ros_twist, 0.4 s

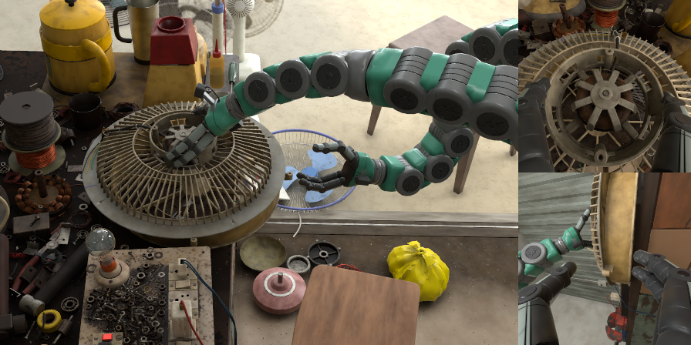R 740 -47 30, 81 50 29, 25 15 -96, 74, tips 0 -46 146, 12 45 147, -12 45 147. L 987 88 137, 73 10 -67, 15 -99 1, 126, tips 0 78 143, 12 -75 146, -12 -76 144. Camera 435 1195 1163, 24 -70 -67, -94 -35 3

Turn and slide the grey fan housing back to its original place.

right_twist: {linear: {x: 0.000, y: 0.000, z: 0.000}, angular: {x: 0.00, y: 0.00, z: 0.00}}
right_gripper: {position: 0.074}
right_thumb: {thumb_x: 0.000, thumb_y: 0.000, thumb_z: 0.000}
right_index: {index_x: 0.000, index_y: 0.000, index_z: 0.000}
right_middle: {middle_x: 0.000, middle_y: 0.000, middle_z: 0.000}
left_twist: {linear: {x: -0.002, y: -0.001, z: 0.006}, angular: {x: 0.00, y: 0.00, z: 0.00}}
left_gripper: {position: 0.121}
left_thumb: {thumb_x: 0.000, thumb_y: 0.000, thumb_z: 0.000}
left_index: {index_x: 0.000, index_y: 0.000, index_z: 0.000}
left_middle: {middle_x: 0.000, middle_y: 0.000, middle_z: 0.000}
